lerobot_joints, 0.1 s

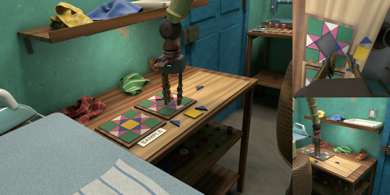R joints -28 27 36 90 -1 26 95, 516 261 821, 1 0 -100, -92 -40 -1, 35. Torso joints 261. Camera -150 893 1273, 72 -54 -43, -63 -77 -9
{"j1.pos": -28.4, "j2.pos": 27.2, "j3.pos": 36.4, "j4.pos": 89.7, "j5.pos": -0.5, "j6.pos": 26.0, "j7.pos": 95.3, "grip.pos": 27, "t1.pos": 261.2}

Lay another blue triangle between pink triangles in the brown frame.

{"j1.pos": -32.5, "j2.pos": 25.1, "j3.pos": 37.3, "j4.pos": 92.1, "j5.pos": -0.3, "j6.pos": 24.8, "j7.pos": 72.6, "grip.pos": 27, "t1.pos": 261.2}
